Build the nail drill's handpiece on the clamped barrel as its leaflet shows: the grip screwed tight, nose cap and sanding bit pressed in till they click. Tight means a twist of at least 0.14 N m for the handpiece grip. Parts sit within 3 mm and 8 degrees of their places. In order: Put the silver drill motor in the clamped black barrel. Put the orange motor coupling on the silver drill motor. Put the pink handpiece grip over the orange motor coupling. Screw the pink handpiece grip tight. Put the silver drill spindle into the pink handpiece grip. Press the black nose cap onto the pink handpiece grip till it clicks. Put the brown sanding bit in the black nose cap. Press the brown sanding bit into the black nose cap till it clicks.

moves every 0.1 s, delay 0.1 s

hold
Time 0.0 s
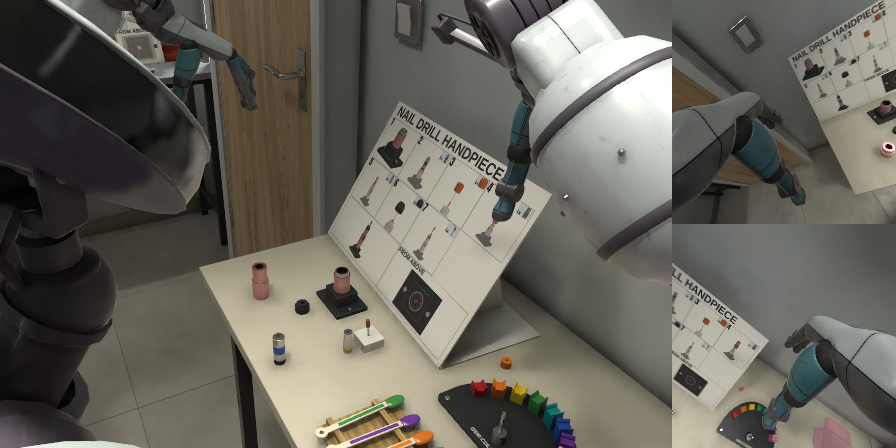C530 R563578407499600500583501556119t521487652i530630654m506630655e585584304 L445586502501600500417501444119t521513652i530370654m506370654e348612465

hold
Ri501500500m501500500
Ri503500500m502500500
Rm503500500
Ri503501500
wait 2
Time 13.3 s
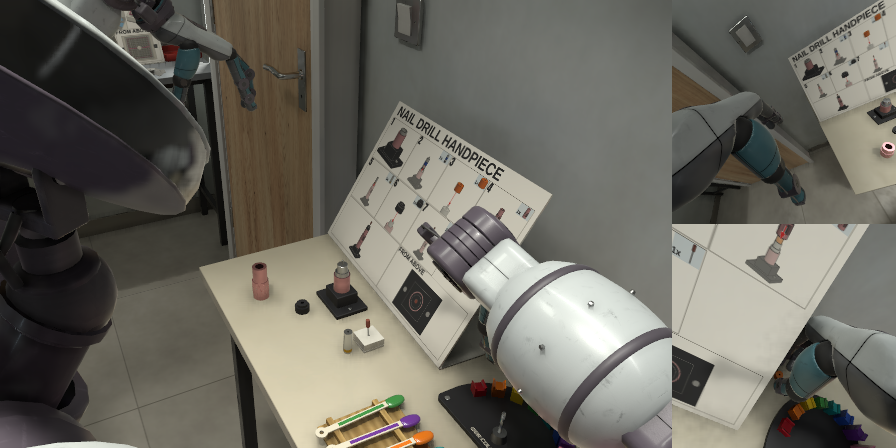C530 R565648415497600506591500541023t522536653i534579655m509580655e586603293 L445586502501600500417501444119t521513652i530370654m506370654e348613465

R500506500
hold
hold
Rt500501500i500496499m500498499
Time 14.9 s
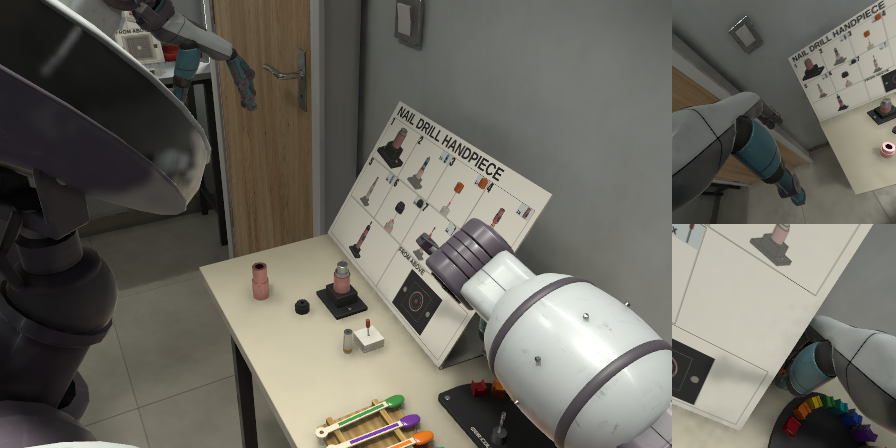C530 R565651415497600507591500541005t522544653i534568655m509571655e585605293 L445586502501600500417501444119t521513652i530370654m506370654e348612465

R500498500
R500488500500501500500
R498475500500502500500e502485504
R492460496500503500500t500506498e502477506
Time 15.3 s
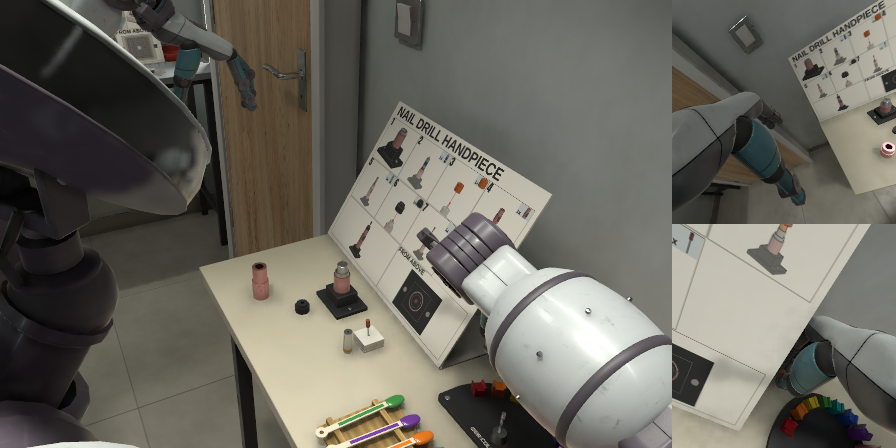C530 R565648415497600507592500540004t522544653i533568655m509571655e586604293 L446586502501600500417501444119t521513652i530370654m506370654e348613465

R484452490500504500500e502475507
R469459483499505500500m499496498e502473508
R454472481499505500500t500507498i499496498e501455512
R447480499499505500500t500508498e496435530
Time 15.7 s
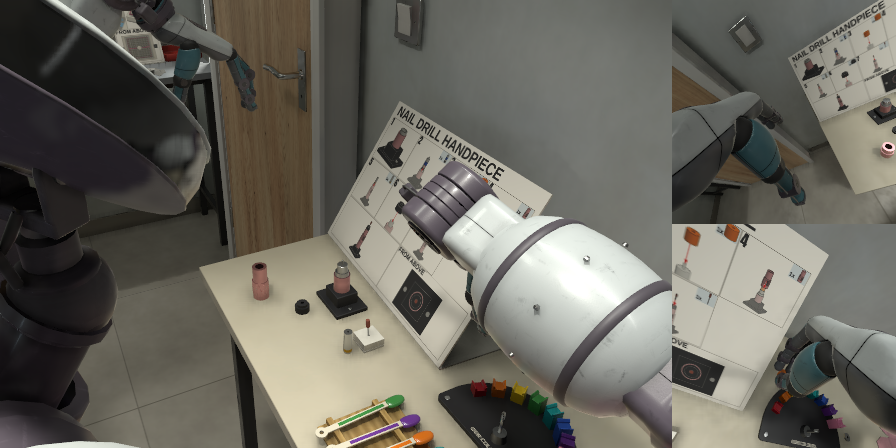C530 R555630410498600507594500534004t522545653i533568655m509571654e586594296 L445586502501600500417501444119t521513652i530370654m506370654e348613465

R448484521499506501500e486424550
R451489537499506501500m500496499e476430562
R454491545499504500500e468441565 Le501501500
R456494547499503500500e466463564
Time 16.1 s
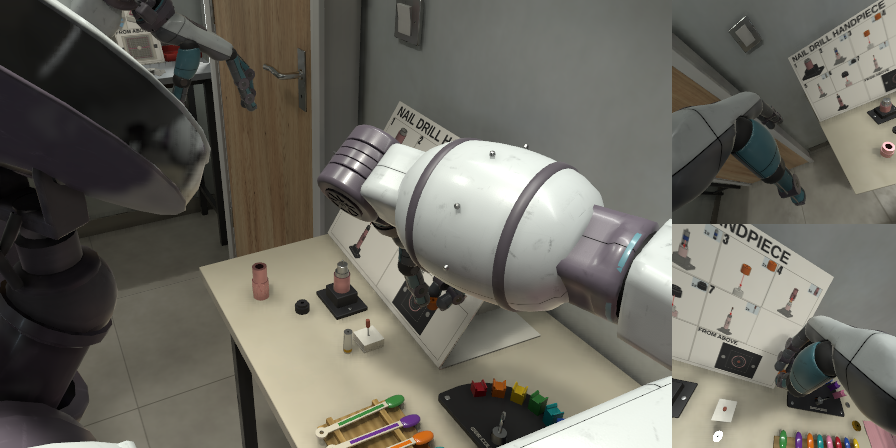C530 R533624419499600507596499526003t522545653i533567654m509571654e581565314 L445586502500600500417501444119t521513652i530370654m506370654e348612465

R457494547t499507498i500498500m500495498e467484560
R458496547e468496555
R459497546e467500551
R462503542t501504499i500498499m500498499e468505546
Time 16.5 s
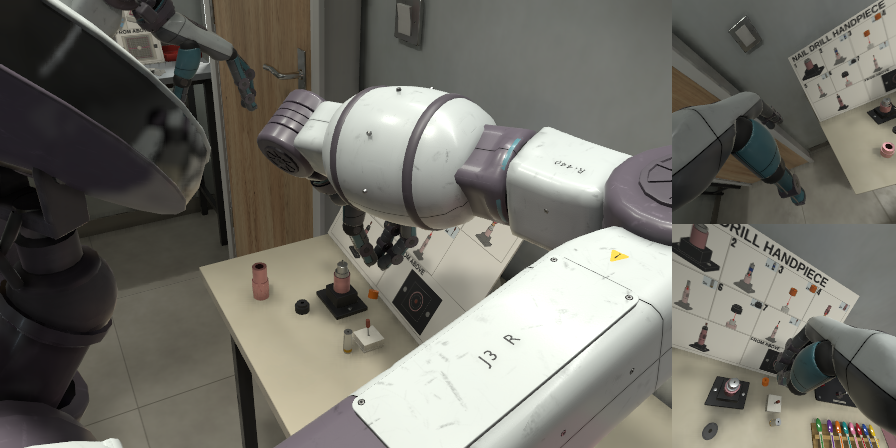C530 R514622440499600506597500524000t522551651i533565654m509566653e566555341 L445586502500600500417501444119t521513652i530370654m506370654e348612465

R467507536t500495502i500501501m500502502e472505537
R481512521t500499502i500499501m500498502
R495514506
R502510499t500503500
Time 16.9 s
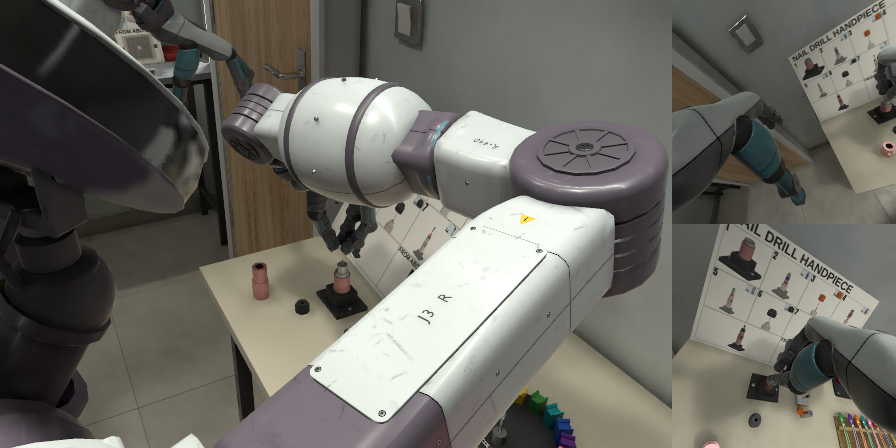C530 R502626452499600506597500524000t521548653i533565655m509566655e554557358 L445586502501600500417501444119t521513652i530370654m506370654e348612465

Rt500503499i500498499m500498499
Rt501507498i500496499m500497498
Rt501509497i499495498m500496497
Rm500496498
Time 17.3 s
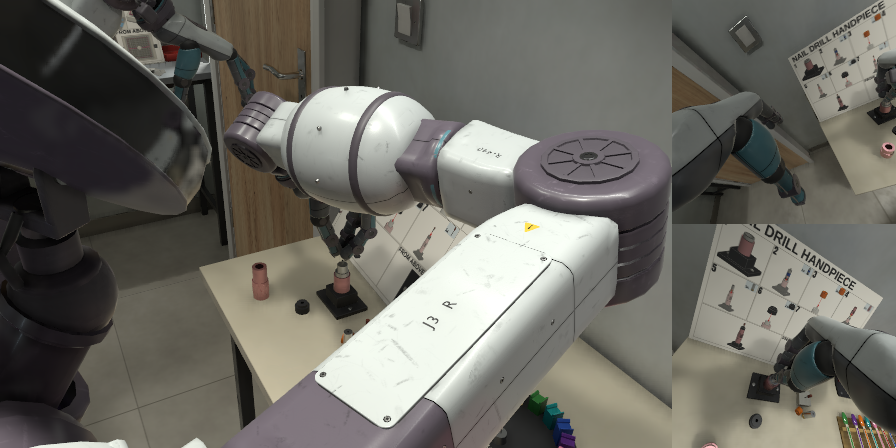C530 R503627452499600507597500524000t522551653i534564655m509564654e554558357 L445586502501600500417501444119t521513652i530370654m506370654e348613465

hold
hold
R500496499500497500500t500502499i500501500m500501500
R500493497500491500500t500493500i501508500m500509500
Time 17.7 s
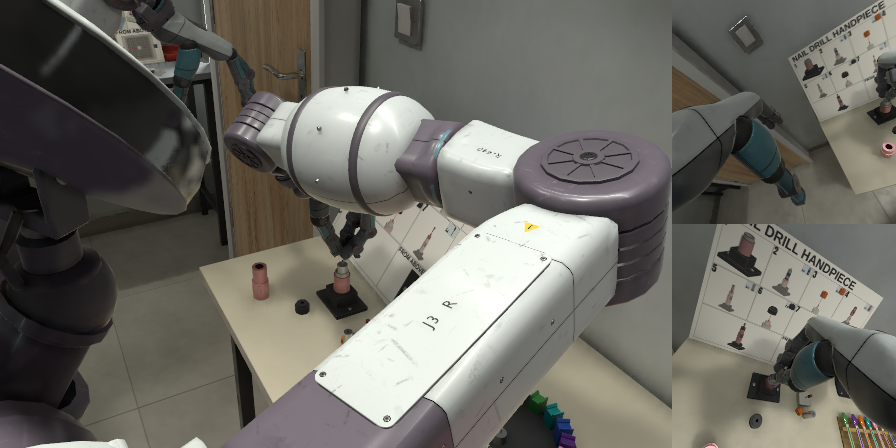C530 R503627452499600507597500525000t522552653i533563654m509563654e554559357 L445586502501600500417501444119t521513652i530370654m506370654e348613465

R501495490499481500500t500487500i500512501m500513500
R503499483498471500500t500487501i500509500m500512501e525495467
R504502476499463500500i500508500e533498454
R504503472499458500500e538506445
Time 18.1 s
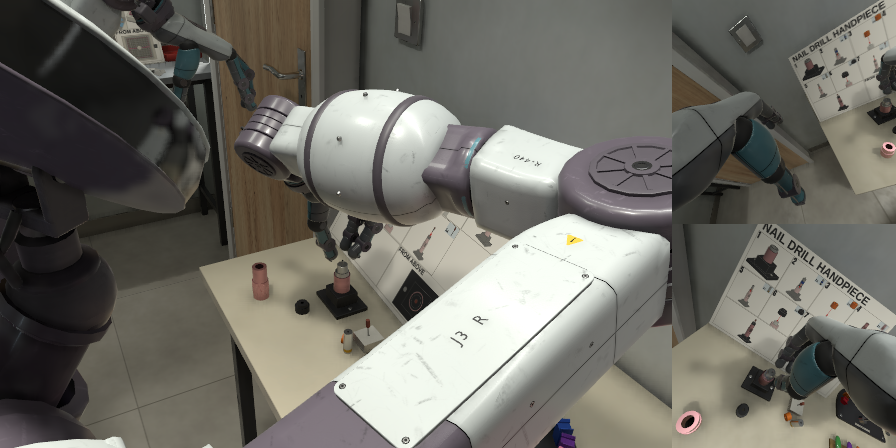C530 R503626447497600504583500556015t522540653i534574655m509576654e561557349 L445586502501600500417501444119t521513652i530370654m506370654e348613465

R504505469499454499500m500501500e539513439
R504505469499452499500e534515439
R504507470499454500500e528513442
R503507473499458500500e520505451
